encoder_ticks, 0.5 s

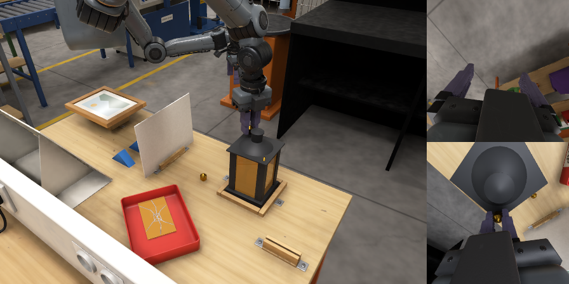R joints -28 133 -6 115 -40 19 -147, 389 -470 175, 0 -1 -100, -99 -17 1, 19. L joints 22 -1 -4 80 3 -102 2, 557 211 2, 0 0 -100, 0 -100 0, 94. Torso joints 464. Base. Camera 107 -1183 684, 20 78 -59, 97 -25 -1
1733,3560,1984,3357,1594,2259,376,19,2302,2035,1999,2957,2079,884,2068,94,464,0,0,2048

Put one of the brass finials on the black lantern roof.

1728,3555,1986,3352,1601,2261,372,13,2303,2036,2000,2958,2079,883,2067,94,463,0,0,2048
